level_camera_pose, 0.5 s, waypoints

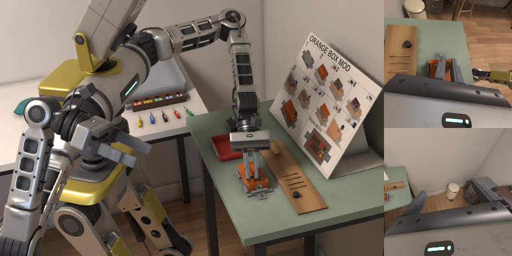R -163 658 952, 89 37 -28, -12 -39 -91, 110. L 81 1015 1326, -1 68 -73, -100 0 2, 13. Base. Camera 1910, -5 54 84, 100 9 0
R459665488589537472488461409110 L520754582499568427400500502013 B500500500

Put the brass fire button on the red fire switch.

L520754582498568427400499502028
